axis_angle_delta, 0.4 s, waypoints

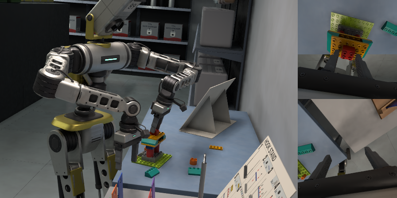R 409 -223 103, 0 0 -100, 9 -100 0, 88. L 315 79 144, -25 -6 -97, 23 -97 0, 42. Base. Camera 1258 -1304 675, -56 79 -23, 80 59 7

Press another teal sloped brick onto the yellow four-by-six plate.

right position: 0.0 0.0 0.0
left position: 5.0 0.3 1.7; rotation: 0.03 -0.20 -0.98 12.4; gripper: 8.8
base: 0.0 0.0 0.0
